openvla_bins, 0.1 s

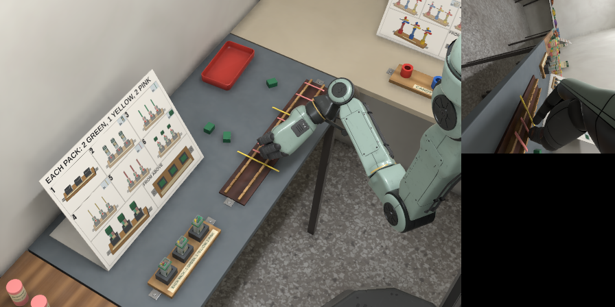R 100 -11 1806, -57 24 78, -56 59 -59, 0, tips 20 43 148, 22 69 150, 8 53 90, -13 48 80. Base. Camera 1449, 1 -62 -78

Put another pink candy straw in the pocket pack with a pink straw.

128 130 130 128 128 128 1 128 128 128 128 128 128 128 128 128 128 128 128 128 128 128
